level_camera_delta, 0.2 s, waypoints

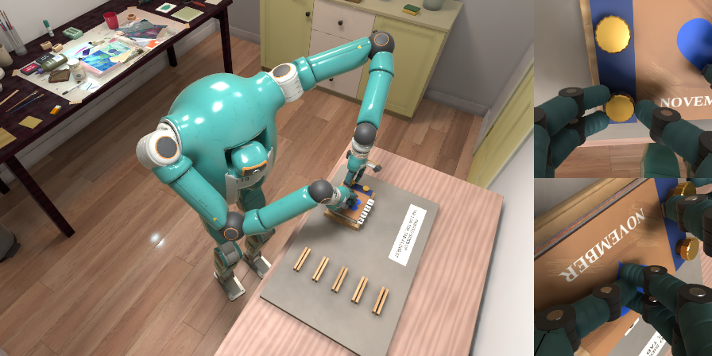R 291 1029 735, 54 76 36, 63 -65 42, 0, tips 0 2 143, 12 6 147, -12 5 147. L 312 1015 823, 1 100 0, -62 1 -78, 19, tips 0 18 145, 12 -18 146, -12 -18 146. Base. Camera 1100, 0 77 64, 100 0 0

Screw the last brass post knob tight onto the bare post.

R500502500500500501500t500500500i500495498m500493497 L503501500499391499499t500500500i500501500m500501500 B500500500
